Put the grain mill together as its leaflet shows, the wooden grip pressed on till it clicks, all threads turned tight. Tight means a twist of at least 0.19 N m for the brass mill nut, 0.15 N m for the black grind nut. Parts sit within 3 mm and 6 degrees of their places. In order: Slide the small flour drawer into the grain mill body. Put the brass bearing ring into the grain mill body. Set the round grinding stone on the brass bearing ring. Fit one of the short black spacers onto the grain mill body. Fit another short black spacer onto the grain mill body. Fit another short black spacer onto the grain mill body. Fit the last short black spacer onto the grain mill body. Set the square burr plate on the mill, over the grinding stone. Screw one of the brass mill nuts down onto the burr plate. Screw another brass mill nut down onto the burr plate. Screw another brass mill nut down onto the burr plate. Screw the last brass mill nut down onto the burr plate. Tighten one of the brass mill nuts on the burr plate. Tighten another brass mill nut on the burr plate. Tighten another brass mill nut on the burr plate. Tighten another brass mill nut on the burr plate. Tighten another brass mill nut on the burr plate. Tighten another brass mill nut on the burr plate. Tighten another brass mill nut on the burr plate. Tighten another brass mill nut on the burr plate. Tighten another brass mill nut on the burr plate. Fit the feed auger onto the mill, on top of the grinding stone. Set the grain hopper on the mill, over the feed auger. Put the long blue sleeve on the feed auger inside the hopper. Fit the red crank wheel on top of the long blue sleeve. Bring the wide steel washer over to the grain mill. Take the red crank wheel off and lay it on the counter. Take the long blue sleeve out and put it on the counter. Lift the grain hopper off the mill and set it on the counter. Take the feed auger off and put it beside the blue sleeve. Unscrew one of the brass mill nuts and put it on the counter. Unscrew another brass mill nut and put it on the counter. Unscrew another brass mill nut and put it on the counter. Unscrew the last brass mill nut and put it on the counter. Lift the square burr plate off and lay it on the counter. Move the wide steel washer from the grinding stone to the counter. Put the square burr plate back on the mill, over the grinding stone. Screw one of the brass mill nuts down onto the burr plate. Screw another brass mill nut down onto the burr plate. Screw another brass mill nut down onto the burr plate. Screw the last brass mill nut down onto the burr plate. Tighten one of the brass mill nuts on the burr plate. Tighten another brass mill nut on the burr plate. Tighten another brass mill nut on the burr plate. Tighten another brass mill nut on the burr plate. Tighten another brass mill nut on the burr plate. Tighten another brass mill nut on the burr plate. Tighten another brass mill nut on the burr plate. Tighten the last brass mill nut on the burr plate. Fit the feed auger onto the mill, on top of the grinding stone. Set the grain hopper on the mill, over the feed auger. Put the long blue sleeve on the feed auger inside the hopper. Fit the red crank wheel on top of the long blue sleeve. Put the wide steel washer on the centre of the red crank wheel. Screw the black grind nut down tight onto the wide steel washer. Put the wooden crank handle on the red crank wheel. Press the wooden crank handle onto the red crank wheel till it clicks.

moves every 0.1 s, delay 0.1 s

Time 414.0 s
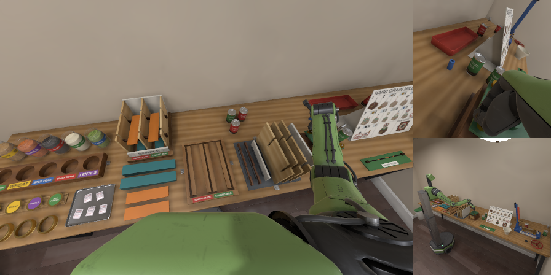C558 R642652357499600505597499524000t523548619i517553624m506545563r490543555e596606276 E500558

Rt497513492i505474485
hold
Rt497512492i505475486
R499499495t496506495i503480490m500501498r499501499
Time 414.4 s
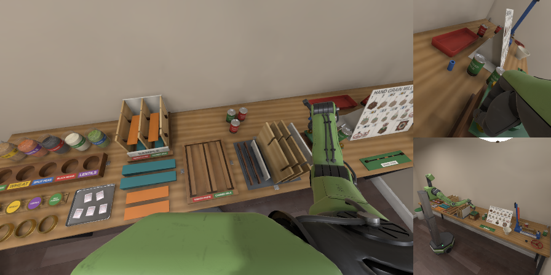C558 R642652358499600506597499525000t523548618i517552624m506545563r490543555e596606277 E500558

R499498498500500500500t493485505i498508503m500499502r500499502
R499498498t493488505m500499512r500497511
Rt494489504i497509503
Rt498497501
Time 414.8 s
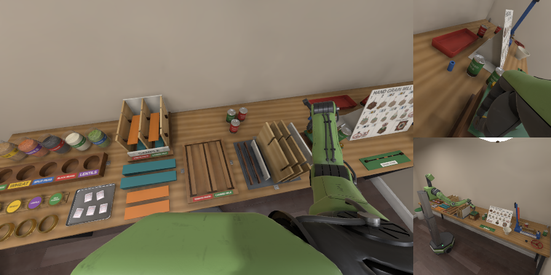C558 R642651359499600506597499525000t517536622i516559627m506543569r490541562e596606278 E500558

Rt499498501i499500500
Rt499498501i500498499
Rt499494501i501493499
R500500500t499498500i501490498m500500498r500500498
Rt499500500m500500497r500500497
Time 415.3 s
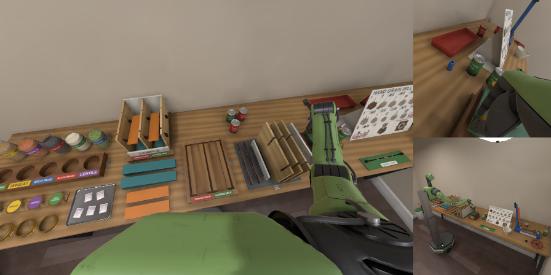C558 R642651359499600506597499525004t517532623i515559627m506544574r490540566e596606278 E500558

Rm500500497r500500497
Ri501492498m500500497r500500497
Rm500500497r500501498
Rt499502500i501493497
